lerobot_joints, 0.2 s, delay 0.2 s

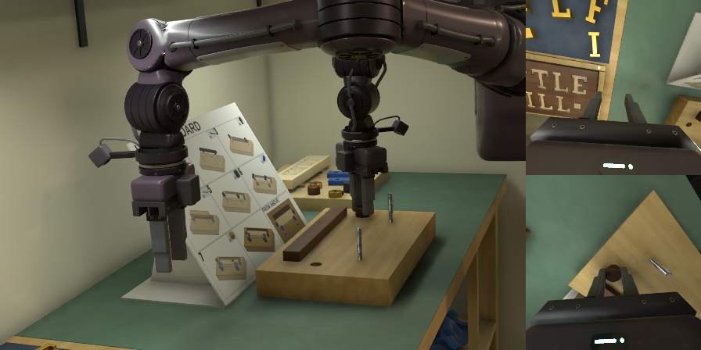R joints 106 39 -117 125 -70 1 129, 365 -139 65, 0 0 -100, -70 72 0, 27. L joints 119 57 -126 82 -81 16 111, 516 420 145, 0 0 -100, 0 -100 0, 42. Torso joints 749. Base. Camera 31 1461 514, 31 -92 -22, -95 -30 -6
{"right_j1.pos": 106.1, "right_j2.pos": 39.5, "right_j3.pos": -116.6, "right_j4.pos": 125.4, "right_j5.pos": -69.8, "right_j6.pos": 0.6, "right_j7.pos": 129.0, "right_grip.pos": 24, "left_j1.pos": 118.8, "left_j2.pos": 57.4, "left_j3.pos": -125.8, "left_j4.pos": 81.6, "left_j5.pos": -81.3, "left_j6.pos": 16.4, "left_j7.pos": 110.7, "left_grip.pos": 38, "t1.pos": 749.4, "forward.pos": 0.0, "left.pos": 0.0, "turn_left.pos": 0.0}

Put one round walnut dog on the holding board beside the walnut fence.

{"right_j1.pos": 106.1, "right_j2.pos": 39.5, "right_j3.pos": -116.7, "right_j4.pos": 125.3, "right_j5.pos": -69.8, "right_j6.pos": 0.6, "right_j7.pos": 128.8, "right_grip.pos": 36, "left_j1.pos": 118.7, "left_j2.pos": 57.3, "left_j3.pos": -125.8, "left_j4.pos": 81.5, "left_j5.pos": -81.3, "left_j6.pos": 16.4, "left_j7.pos": 110.7, "left_grip.pos": 38, "t1.pos": 749.3, "forward.pos": 0.0, "left.pos": -0.1, "turn_left.pos": 0.0}
